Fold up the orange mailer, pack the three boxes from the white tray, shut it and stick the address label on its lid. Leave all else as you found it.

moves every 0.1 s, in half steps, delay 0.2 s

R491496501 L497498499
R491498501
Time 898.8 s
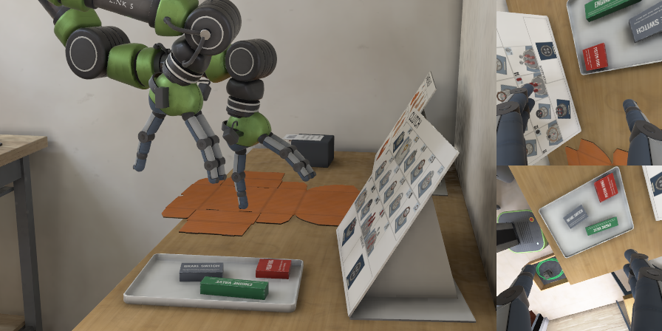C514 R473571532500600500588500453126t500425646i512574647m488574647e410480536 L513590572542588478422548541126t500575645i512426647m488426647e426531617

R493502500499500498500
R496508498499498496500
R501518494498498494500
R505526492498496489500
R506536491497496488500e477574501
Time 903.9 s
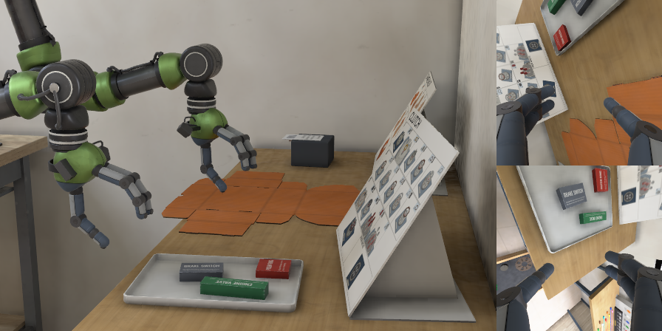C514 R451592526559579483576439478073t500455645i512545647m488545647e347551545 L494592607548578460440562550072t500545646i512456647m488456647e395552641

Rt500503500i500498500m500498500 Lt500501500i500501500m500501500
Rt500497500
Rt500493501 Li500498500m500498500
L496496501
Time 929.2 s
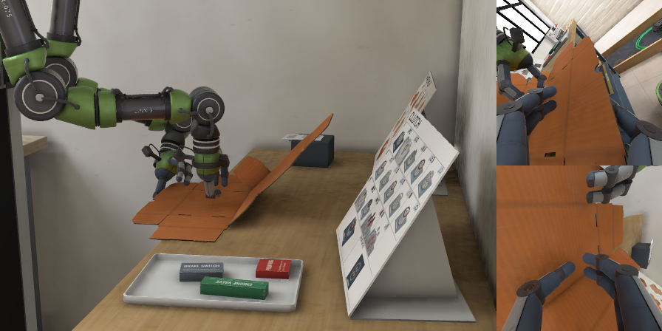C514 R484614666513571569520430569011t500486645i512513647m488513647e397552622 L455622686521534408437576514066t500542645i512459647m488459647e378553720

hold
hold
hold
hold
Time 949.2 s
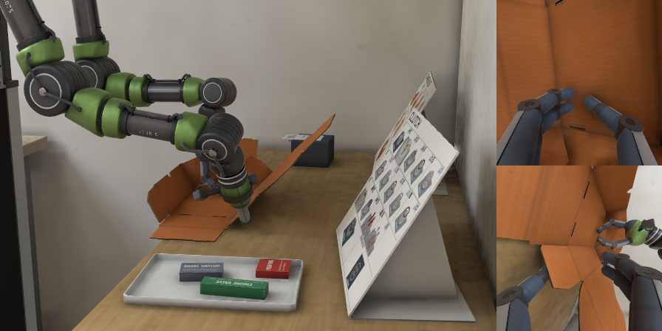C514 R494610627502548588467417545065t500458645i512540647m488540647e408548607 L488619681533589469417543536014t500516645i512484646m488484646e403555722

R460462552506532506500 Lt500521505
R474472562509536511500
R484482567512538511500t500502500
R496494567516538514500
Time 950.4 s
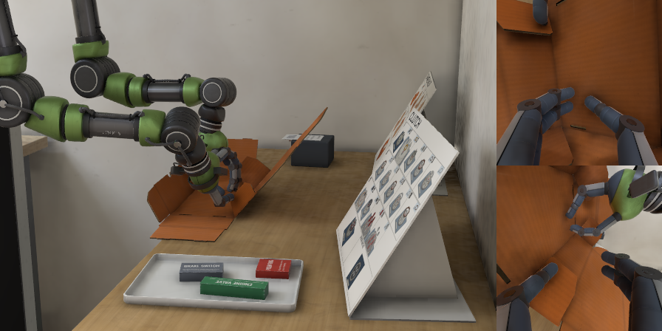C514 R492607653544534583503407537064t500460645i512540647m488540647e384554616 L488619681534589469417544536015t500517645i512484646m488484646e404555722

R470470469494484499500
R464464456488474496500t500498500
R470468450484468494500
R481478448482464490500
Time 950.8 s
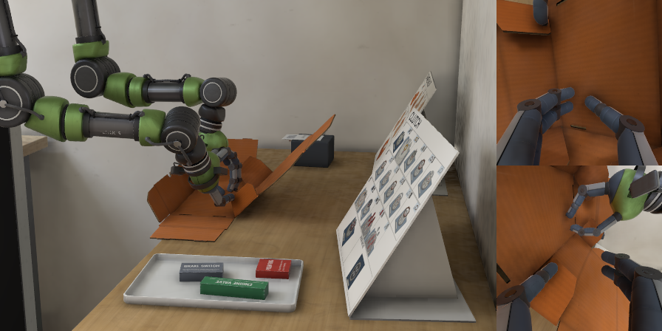C514 R489604649539536584500408539064t500459646i512540647m488540647e383555615 L488619681534589469417544536015t500517645i512484646m488484646e404555721

R488486445482464488500
R497496440484462486500
R501502440487464487500
R504504455490474492500
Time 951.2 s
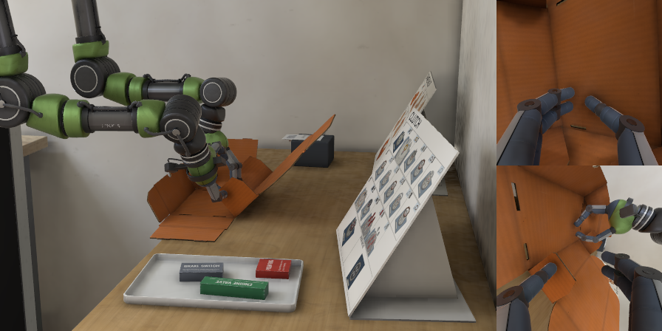C514 R486601640525543587486413547065t500458646i512540647m488540647e386554614 L488619681534589469417544536015t500517645i512484646m488484646e404555722

R505502475495486496500
hold
hold
hold
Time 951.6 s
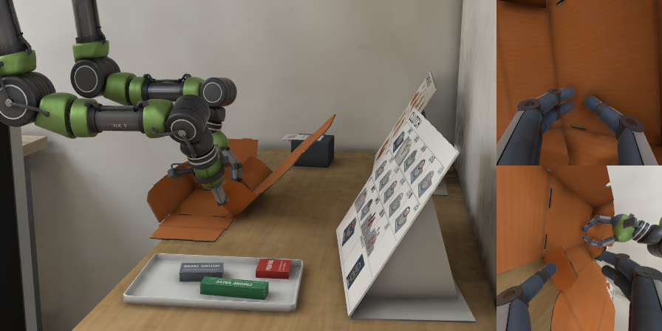C514 R486602634516545588477415548065t500458646i512540647m488540647e390554613 L488619681534589469417544536015t500517645i512484646m488484646e404555722

hold
hold
R501502502
R502502503
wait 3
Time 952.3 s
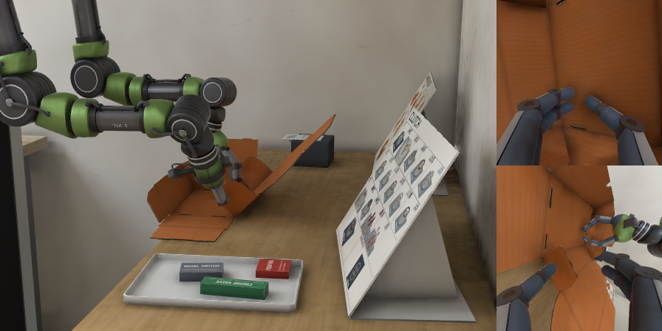C514 R486602635516546588477415548065t500458646i512540647m488540647e390553612 L488619681534589469417544536015t500517645i512484646m488484646e404555721

R482506498498514508500
R463512491494526516500
R446516487494536523500
R441516486492540524500 Lt500521505
R439516487492540524500
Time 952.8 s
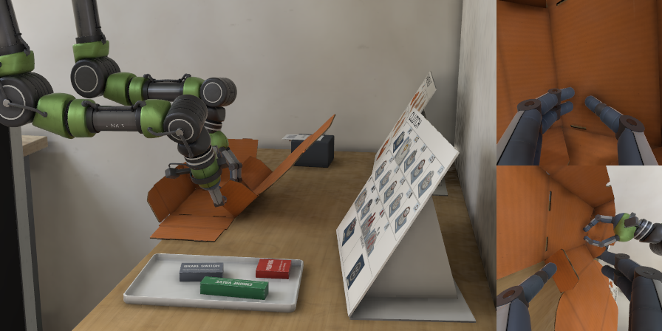C514 R484603634519547586483415550065t500458646i512540647m488540647e387554613 L488619681534589469417544536015t500517645i512484646m488484646e404555722

R438516485492540524500
R436516486492542524500
R435516485494542523500
R431516485493542522500
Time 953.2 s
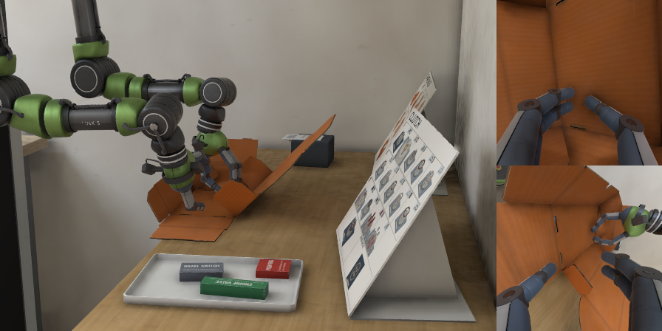C514 R474606631531555578507417555065t500458646i512540647m488540647e375555616 L488619681534589469417544536015t500517645i512484646m488484646e404555721

R428516485491542520500
R424518490493542522500
R424520497496540519500
R433520517507532507500
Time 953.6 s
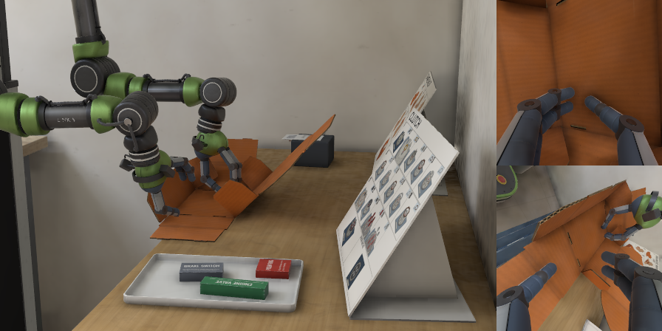C514 R462609628543563564533423554065t500458646i512540647m488540647e358554619 L488619681534589469417544536015t500517645i512484646m488484646e404555721

R446516538517520494500
R464510554524504478500
R483500554522492471500
R513486532514480474500
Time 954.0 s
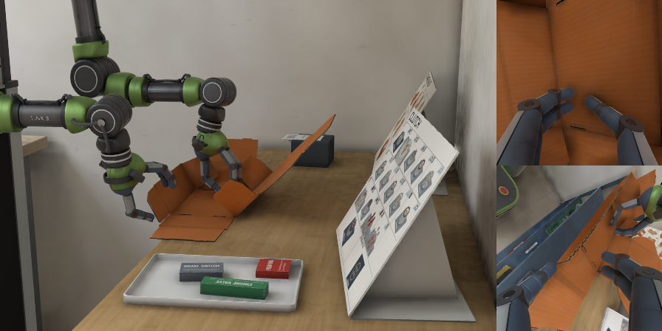C514 R451612631551562559544422544066t500458646i512540647m488540647e345551621 L488619681534589469417544536015t500517645i512484646m488484646e404555721

R539474505506472484500
R556468495500464488500
R558470501495460489500 Lt500522505
R554474513496458486500
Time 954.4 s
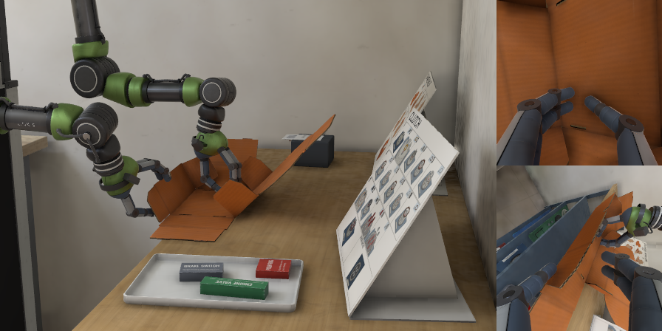C514 R451610637553551568530414540066t500458646i512540647m488540647e345551622 L488619681534589469418544536015t500517645i512484646m488484646e404555721

R549476523497458485500t500501500
R542482532501458483500t500502500
R538488540502458482500
R530496547507458481500
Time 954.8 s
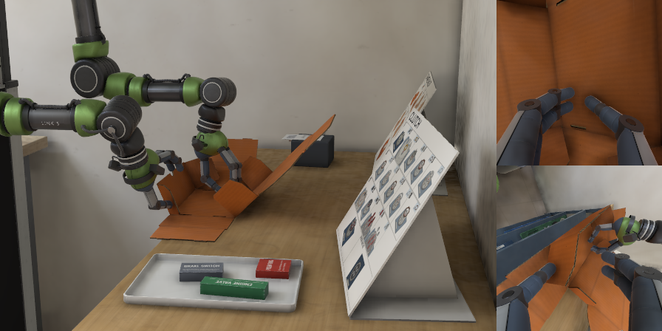C514 R461604638538548579511413548067t500456646i512540647m488540647e359554619 L488619681534589469417544536015t500517646i512484646m488484646e404555722

R525504553510460482500t500502500
R515516560512462485500t500502500
R504524564515466490500t500502500
R490530566514474500500
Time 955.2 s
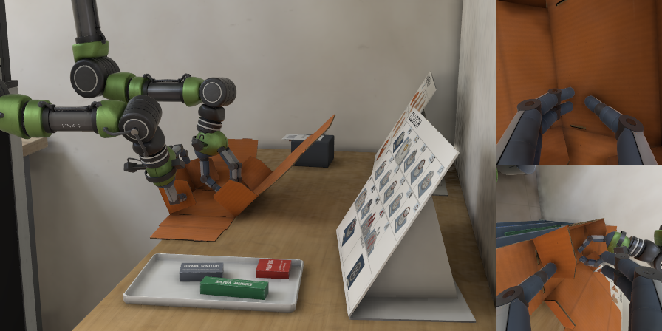C514 R465603645524543587493411546066t500458646i512540647m488540647e366555617 L488619681534589469417544536015t500517646i512484646m488484646e404555722

R483532561512484511500
R483524544508492512500
R491512520
R507492486498502497500t500499500
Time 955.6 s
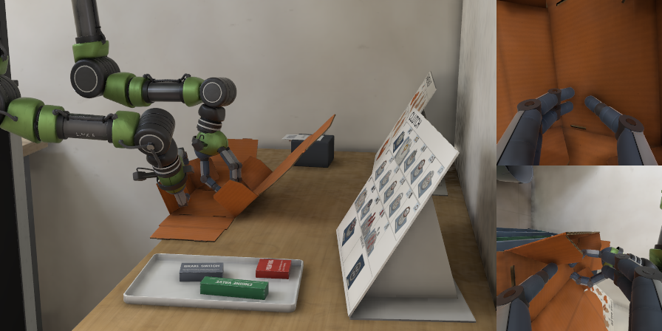C514 R463608657509535593486408536064t500459645i512540647m488540647e372555616 L488619681534589469417544536015t500517646i512484646m488484646e404555722

R519478459492508488500
R520470442488516489500
R512472437486524497500t500499500
R501478440485530507500
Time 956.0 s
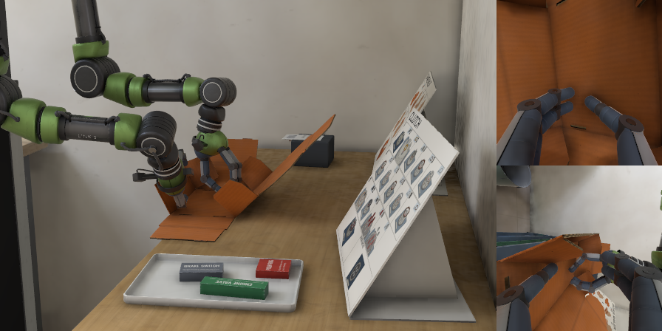C514 R464607656510535593485408536064t500459645i512540647m488540647e371555616 L488619681534589469417544536015t500517646i512484646m488484646e404555722

R493484445487534513500
R486492452491534515500
R483498459494532516500 Lt500522504
R487502473496524512500
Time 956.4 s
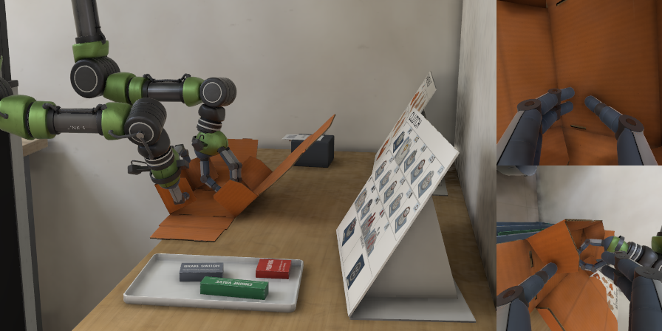C514 R465603646523543587492411546065t500458645i512540647m488540647e366555617 L488619681534589469417544536015t500517646i512484646m488484646e404555722

R493500485
hold
hold
hold
